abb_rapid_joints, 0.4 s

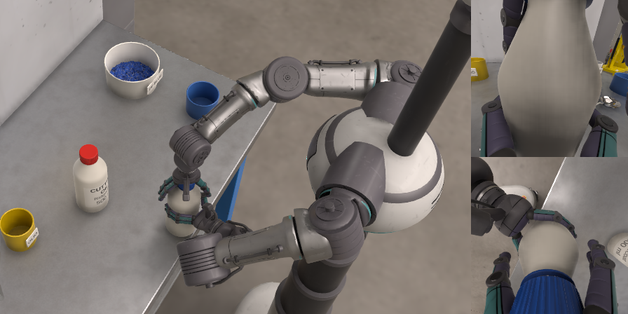R joints 94 -23 57 51 -64 -66 36, 329 114 132, 0 0 -100, 85 53 0, 83, tips 0 -52 95, 8 49 97, -8 49 97. L joints 63 32 43 106 131 -89 -137, 340 107 92, 97 -24 -6, -24 -97 0, 55, tips 0 33 95, 8 -34 96, -8 -34 97. Torso joints 479. Camera 32 814 1335, 17 -57 -81, -89 -44 13
T_ROB_R: MoveAbsJ [93.9,-23.3,57.3,51.2,-63.8,-66.4,35.6], vmax, fine, tool0;
T_ROB_R: g_MoveTo 83.2;
T_ROB_R: Set_thumb [0.0,-51.6,95.2];
T_ROB_R: Set_index [7.6,48.9,96.9];
T_ROB_R: Set_middle [-7.6,48.8,96.9];
T_ROB_L: MoveAbsJ [63.4,31.8,43.5,105.6,131.5,-89.0,-137.4], vmax, fine, tool0;
T_ROB_L: g_MoveTo 55.4;
T_ROB_L: Set_thumb [0.0,32.6,95.3];
T_ROB_L: Set_index [7.6,-34.0,96.5];
T_ROB_L: Set_middle [-7.6,-34.2,96.6];
Set_torso [478.6];

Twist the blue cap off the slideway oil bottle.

T_ROB_R: MoveAbsJ [91.1,-24.0,57.0,48.8,-65.9,-66.5,7.2], vmax, fine, tool0;
T_ROB_R: Set_thumb [0.0,-48.6,97.2];
T_ROB_R: Set_index [7.6,49.9,96.9];
T_ROB_R: Set_middle [-7.6,49.0,96.9];
T_ROB_L: MoveAbsJ [63.4,31.9,43.2,105.0,131.4,-88.2,-136.7], vmax, fine, tool0;
T_ROB_L: g_MoveTo 40.9;
T_ROB_L: Set_thumb [0.0,-7.7,79.2];
T_ROB_L: Set_index [7.6,3.5,85.8];
T_ROB_L: Set_middle [-7.6,4.3,85.9];
Set_torso [477.5];
